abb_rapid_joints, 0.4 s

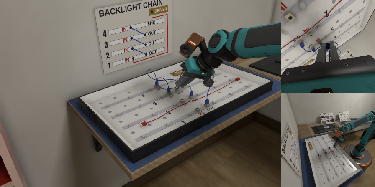R joints 30 -10 120 32 36 -12, 620 -242 123, 67 -2 -74, 48 78 41, 12. Camera 276 534 554, 49 -72 -48, -84 -53 -7
MoveAbsJ [30.1,-10.2,119.9,32.5,36.1,-11.5], vmax, fine, tool0;
g_MoveTo 11.7;

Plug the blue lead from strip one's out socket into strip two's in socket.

MoveAbsJ [27.7,-9.6,121.7,13.0,28.5,-9.0], vmax, fine, tool0;
g_MoveTo 0.0;
